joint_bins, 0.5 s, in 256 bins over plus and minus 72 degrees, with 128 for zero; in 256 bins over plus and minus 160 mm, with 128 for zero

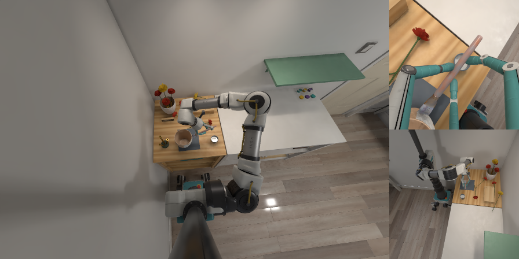R joints 120 18 -121 104 -83 92 65, 465 -132 989, 12 -51 -85, -98 -21 -1, 30, tips 0 -5 198, 25 15 199, -26 14 200. Torso joints 350. Base. Camera 71 -9 1853, 42 -3 -91, -8 -100 0

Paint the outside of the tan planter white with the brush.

118 131 126 129 120 116 132 40 128 128 128 128 128 128 128 128 128 128 128 128 128
